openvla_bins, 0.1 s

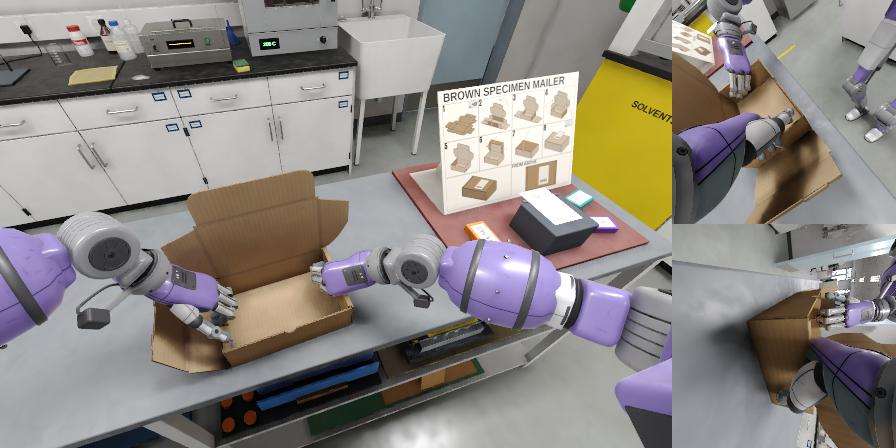R -7 106 640, -27 -1 96, -91 34 -25, 5, tips 14 41 122, 20 62 123, 4 61 124, -12 63 121. L -250 178 520, -31 73 61, -89 -1 -45, 0, tips 64 -95 80, 23 -80 105, 5 -84 111, -14 -78 106. Base. Head -17 46. Camera 561, 0 -70 -72

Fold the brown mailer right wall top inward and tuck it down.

129 129 130 130 132 126 0 128 128 128 128 128 128 128 128 128 128 126 128 128 128 128 128 128 128 0 128 128 128 128 128 128 128 128 128 129 127 128 128 128 128 128 128
